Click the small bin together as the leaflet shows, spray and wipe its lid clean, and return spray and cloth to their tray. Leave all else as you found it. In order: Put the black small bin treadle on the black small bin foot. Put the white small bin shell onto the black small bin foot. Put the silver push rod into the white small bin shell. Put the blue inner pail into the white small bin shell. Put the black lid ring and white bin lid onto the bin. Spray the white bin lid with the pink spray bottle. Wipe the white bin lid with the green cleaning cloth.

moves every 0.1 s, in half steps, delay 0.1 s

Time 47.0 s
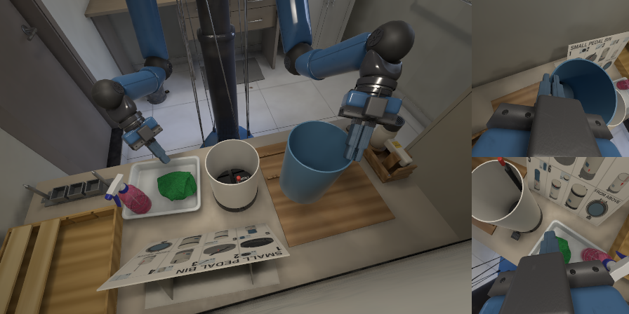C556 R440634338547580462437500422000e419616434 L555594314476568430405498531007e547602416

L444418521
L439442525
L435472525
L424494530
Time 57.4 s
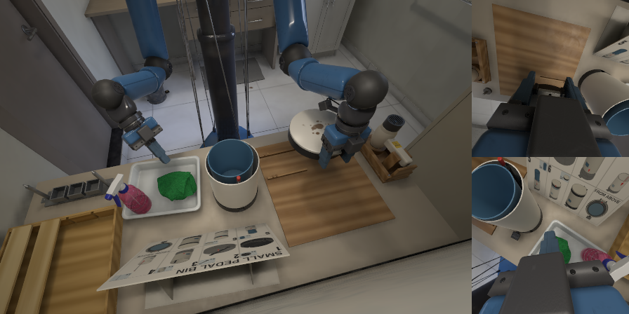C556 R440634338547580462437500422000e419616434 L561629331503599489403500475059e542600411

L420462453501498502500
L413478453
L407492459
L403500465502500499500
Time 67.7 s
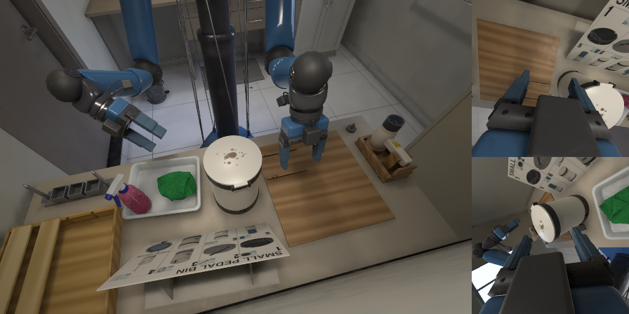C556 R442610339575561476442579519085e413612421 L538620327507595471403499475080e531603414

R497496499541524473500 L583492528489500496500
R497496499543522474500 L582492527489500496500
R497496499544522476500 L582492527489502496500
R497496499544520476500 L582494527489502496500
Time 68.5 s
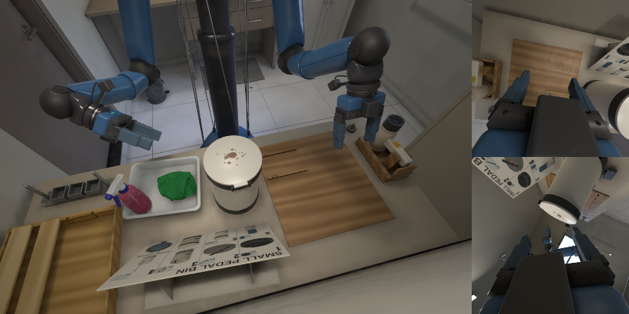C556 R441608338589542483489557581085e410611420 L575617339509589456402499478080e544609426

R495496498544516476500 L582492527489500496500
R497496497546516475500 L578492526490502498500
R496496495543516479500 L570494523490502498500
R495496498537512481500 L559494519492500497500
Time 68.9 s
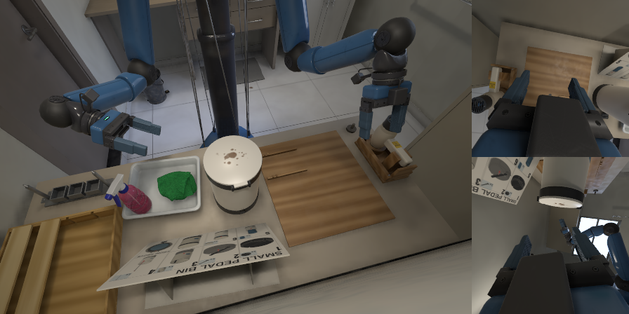C556 R440607338594530484508525596085e409611420 L594615345511585448402500479080e550609431

R496496500528508485500 L544496515495500498500
R497498499517506490500 L529496511496500500500
R499500498509504496500 L513498505497500499500
hold
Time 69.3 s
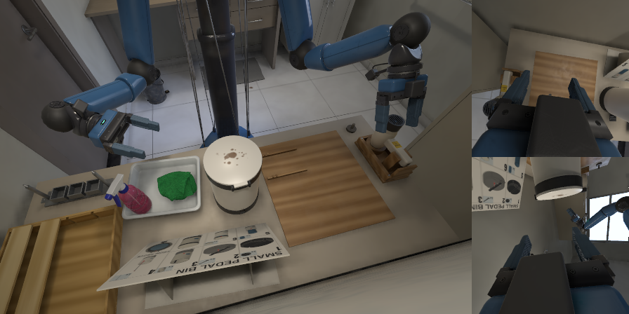C556 R439606337596523483517502599085e409611420 L604614349511582444402500479080e554609433

L500500500
hold
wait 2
B500497500
B502487500
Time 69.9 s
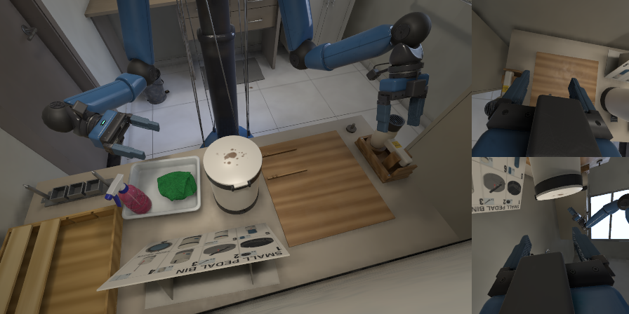C556 R439607337596523483518500598085e409611420 L605614349512582444402500479080e554609433

B504474501
B505461501
B506451501
B507444501
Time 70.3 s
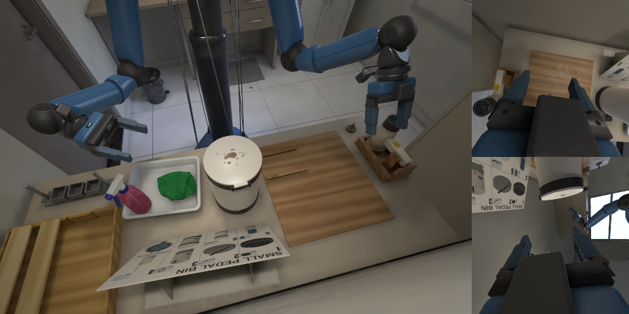C556 R428606334596524483518501598085e399611418 L594615346512582444402500479080e544609431

B507442501
B507444501
B506449501
R508498503500500500500 B506456501
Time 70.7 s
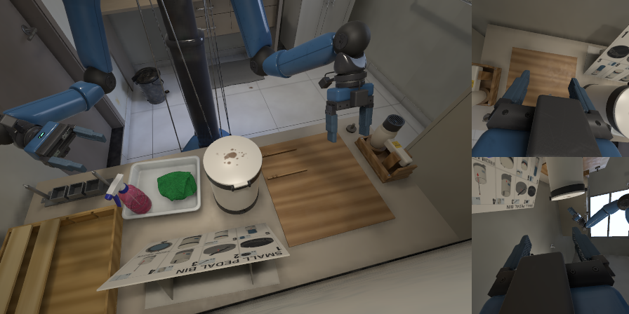C556 R401607328596523483517500598085e374611412 L566614340513582444402501479080e519609426

B504466501
B503478501
B501490500
hold
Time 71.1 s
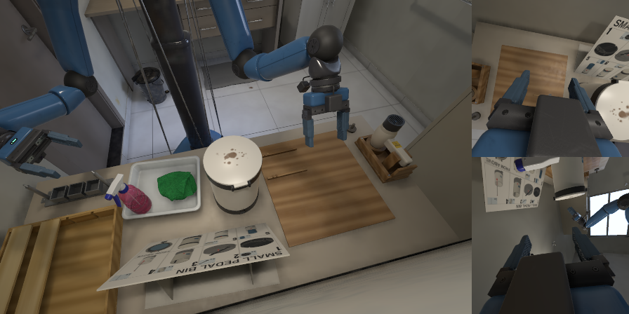C556 R387607324596522483517500599085e358611408 L553614338513582444402501479080e503609422

hold
hold
hold
hold
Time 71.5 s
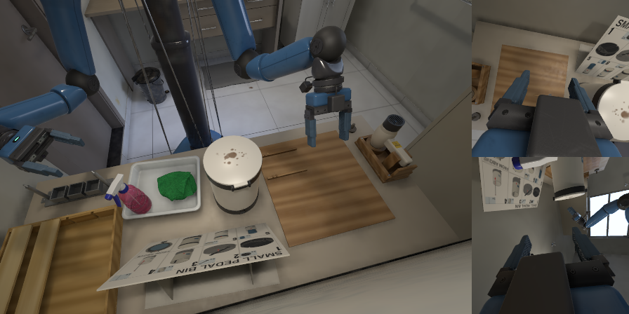C556 R390606325596523483517500599085e358611408 L555615338512582444402500479080e503609422

hold
hold
R503498501
hold
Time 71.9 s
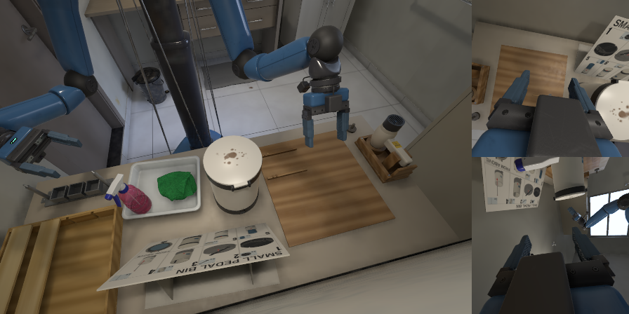C556 R388607325596523483517500599085e358611408 L554614338513582444402501479080e503609422

R503502501
R500522500
R499548498
R500574496
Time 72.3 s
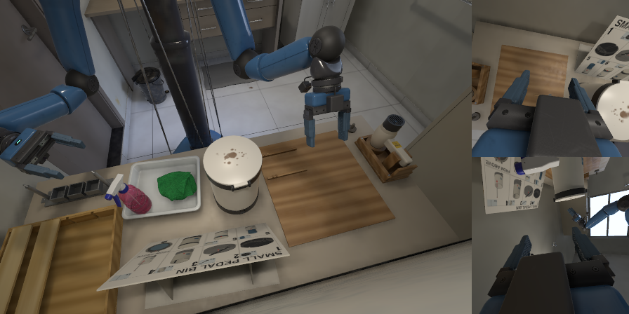C556 R389610325596523483517500599085e358612408 L554614338512582444402500479080e503609422

R502596495
R505606496500502500500
R505606496
R503600497
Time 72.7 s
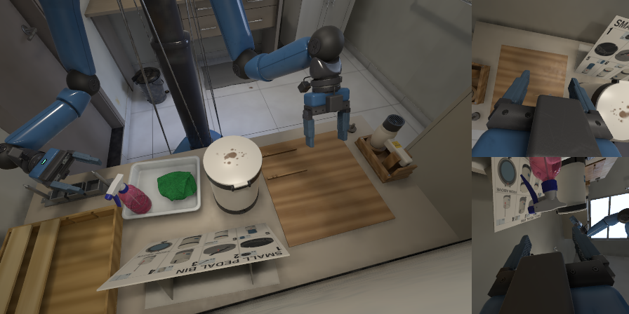C556 R390632324596522483518500598085e359612409 L554614338513582444402500479080e503609422

R501590497
R501568497
R501546497
R500524500
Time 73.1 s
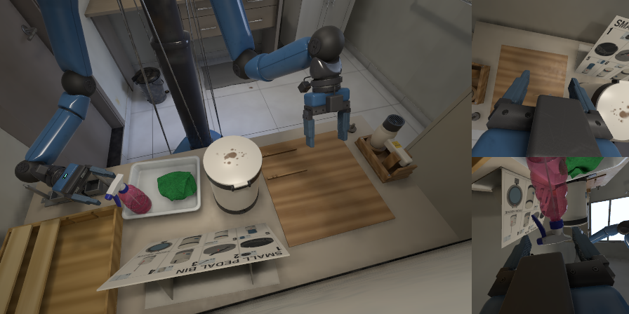C556 R390650323596522483518500598085e358610405 L554614338513582444402500479080e503609422

hold
hold
hold
hold
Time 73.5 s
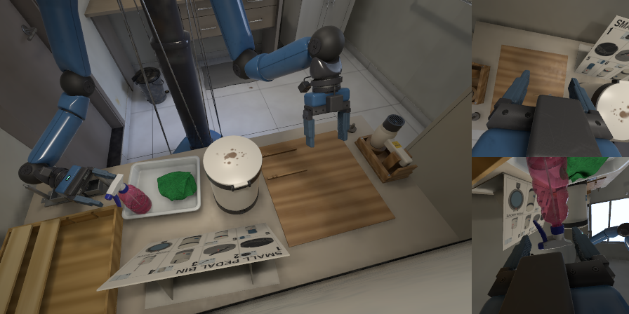C556 R390651323596523483518500598085e357610404 L554614338513582444402500479080e503609422

hold
R499500498
R498500496
hold
hold
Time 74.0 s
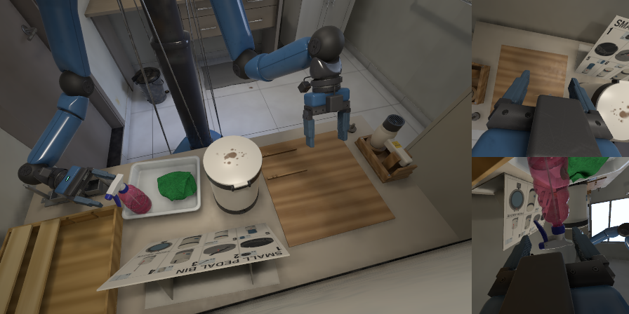C556 R390651322596523483518500598085e357609404 L554614338513582444402500479080e503609422

hold
R516502502500502500500
R533506501
R545510498
R547510492
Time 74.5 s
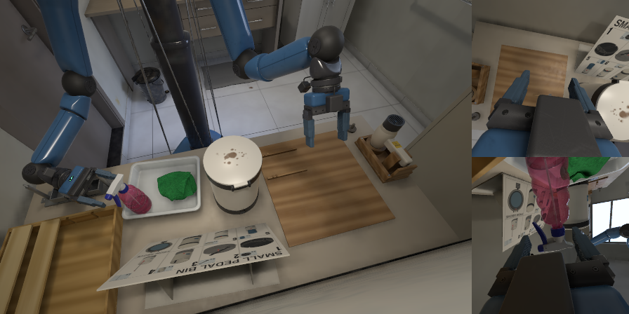C556 R393652323596523482519500598085e359610405 L554614338513582444402500479080e503609422

R541508493
R528506494500500500474
R514504498
R504500500
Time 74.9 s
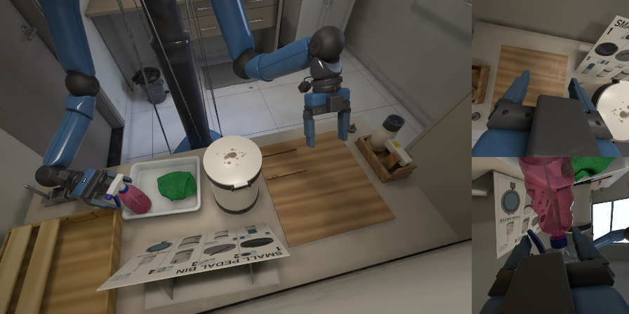C556 R402654321596523482519500598085e362610404 L554614338513582444402500479080e503609422

hold
R500500500
hold
hold
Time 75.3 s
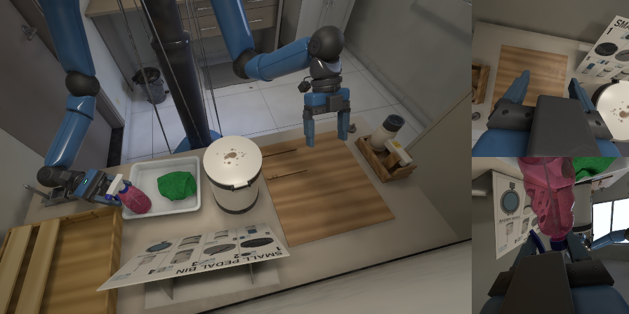C556 R403654321596523482519500598060e362610404 L554614338513582444402500479080e503609422

hold
hold
R500478500
R500456500
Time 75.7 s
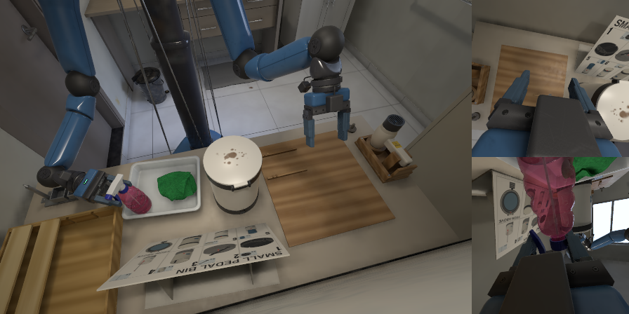C556 R403654321596523482519500598060e362610404 L554614338513582444402500479080e503609422

R501444502
R504438505
R522436514504498498500
R541440528508496499500
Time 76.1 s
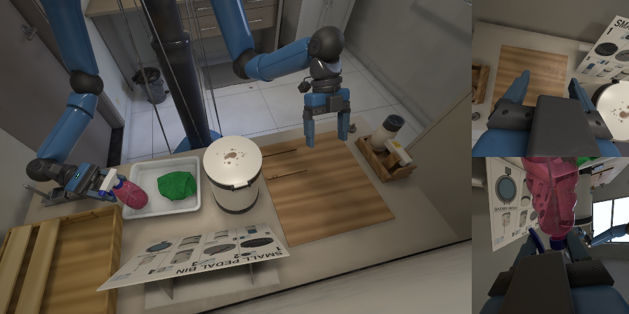C556 R403643321596523482519500598060e363612408 L554614338513582444402500479080e503609422

R559454540513494499500
R571470547517492499500
R577476551519492498500
R578476553518492496500
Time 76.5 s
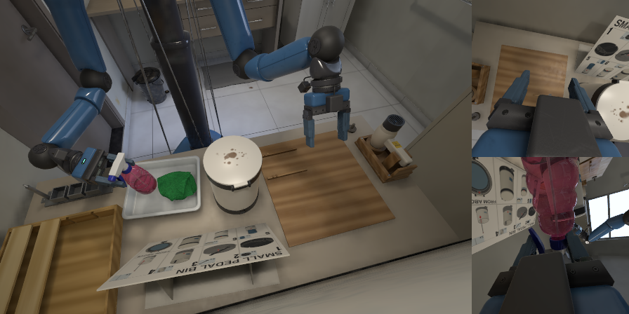C556 R416633329596525488515490598060e367615416 L554614338513582444402500479080e503609422

R578476553518492496500
R577478551517492499500
R575478552517492499500
R575476552519492498500
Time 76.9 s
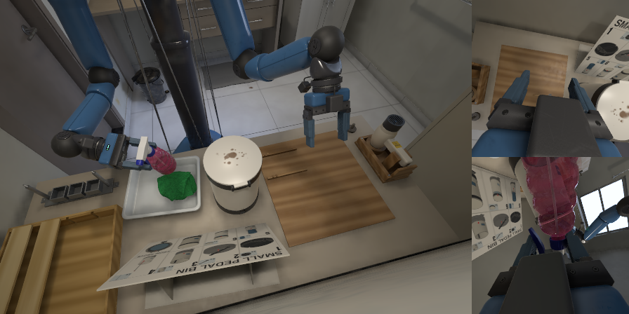C556 R433628341597525497509476597060e371616422 L554614338513582444402500479080e503609422

R577476551519492498500
R577478551517492499500
R575478552517492499500
R575476552517492499500
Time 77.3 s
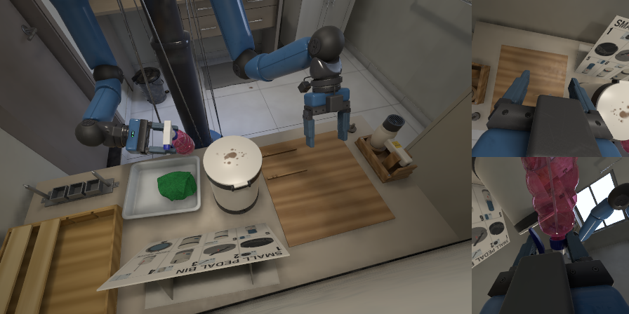C556 R451623353597524507503463593060e374617426 L554614338513582444402500479080e503609422

R577476551519492498500
R577474551519492498500
R577474551517492499500
R575476550518492501500
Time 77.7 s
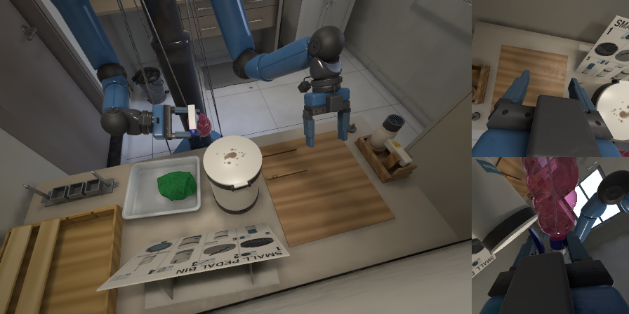C556 R468618364596521516497450587060e377617426 L554614338513582444402500479080e503609422

R572478549520492500500
R568480545517494499500
R552482534513494499500
R535488524508496499500
